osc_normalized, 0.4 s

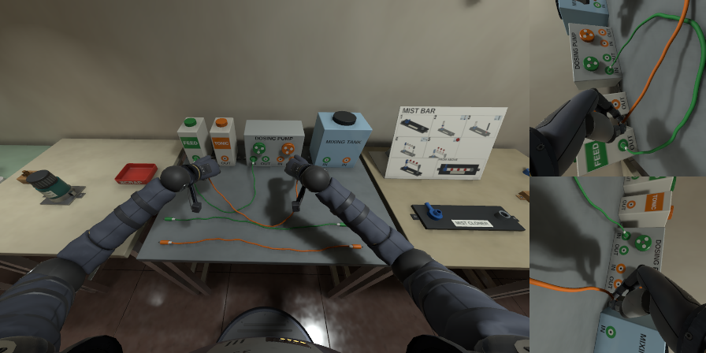R 618 -143 86, 55 -47 -69, 64 77 -2, 0, tips 15 37 125, 17 55 126, 7 44 67, -10 42 59, -22 41 54. L 622 227 84, 61 39 -69, -53 85 1, 0, tips 15 -36 125, 17 -54 126, 7 -44 65, -10 -42 58, -22 -41 53. Base. Head 0 47. Camera 130 0 588, 68 0 -73, 0 -100 0

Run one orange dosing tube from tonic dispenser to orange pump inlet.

[0.225, 0.314, 0.003, 0.023, 0.015, 0.449, 1.00, 0.000, 0.006, -0.007, 0.001, -0.008, -0.007, 0.000, 0.007, -0.023, 0.002, 0.004, -0.017, -0.001, 0.005, -0.018, 0.225, -0.203, 0.006, -0.023, 0.026, -0.362, 1.00, 0.000, -0.014, -0.005, 0.003, 0.014, 0.000, 0.000, 0.001, -0.013, 0.001, -0.006, -0.012, -0.001, -0.006, -0.006, 0.000, 0.000, 0.000, 0.000, 0.000]
